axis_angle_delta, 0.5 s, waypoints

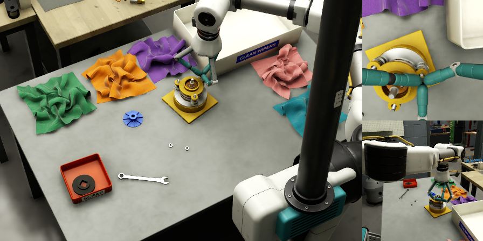R 654 -146 71, 0 0 -100, -56 -83 0, 4, tips 0 -8 166, 8 4 167, -8 4 167. Base. Camera -283 482 1468, 49 -30 -82, -45 -89 6

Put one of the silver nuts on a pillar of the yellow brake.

position: 0.0 0.0 -1.1; rotation: 0.00 0.01 -1.00 17.4; gripper: 0.0; thumb: 0.0 0.1 -0.1; index: -0.3 -0.2 -0.3; middle: 0.3 -0.2 -0.2
base: 0.0 0.0 0.0
